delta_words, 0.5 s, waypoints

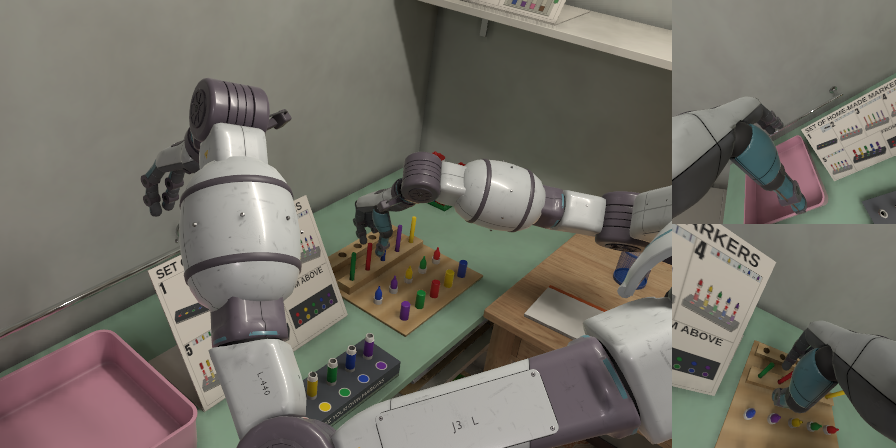R 134 899 1329, 1 100 -1, -59 1 81, 22, tips 21 29 153, 22 87 155, 9 54 92. L -192 585 908, 0 100 0, 77 0 -64, 119, tips 22 14 152, 30 -130 154, 6 -130 154. Base. Camera 1050, 3 54 84, 100 -6 0

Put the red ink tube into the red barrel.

R right 3 down 12 away 62 cw 1 close 1t500500500i500499499m500500500 L right 0 B500500500
